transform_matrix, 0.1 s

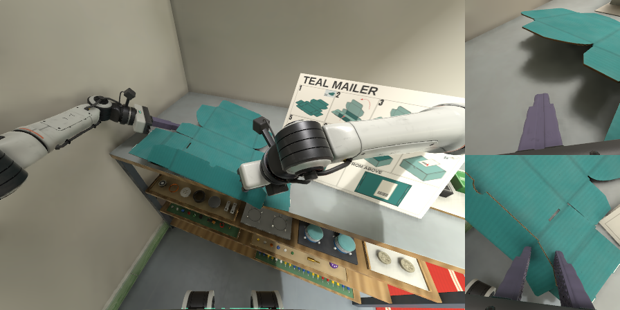R 400 -61 841, 37 13 -92, 28 -96 -2, 37. L 697 232 830, 39 -73 -56, -88 -47 0, 0. Base. Head 0 46. Camera 150 0 1224, 70 0 -72, 0 -100 0
right matrix: 0.886 0.277 0.371 0.400 0.246 -0.960 0.130 -0.061 0.393 -0.024 -0.919 0.841; gripper: 0.037
left matrix: 0.261 -0.884 0.387 0.697 -0.496 -0.467 -0.733 0.232 0.829 -0.001 -0.560 0.830; gripper: 0.000
base: 0.000 0.000 0.000
head: 0.001 0.800

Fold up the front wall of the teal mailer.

right matrix: 0.888 0.272 0.370 0.400 0.244 -0.962 0.124 -0.060 0.389 -0.020 -0.921 0.840; gripper: 0.034
left matrix: 0.262 -0.882 0.391 0.697 -0.495 -0.470 -0.730 0.231 0.828 -0.002 -0.560 0.829
head: -0.001 0.800
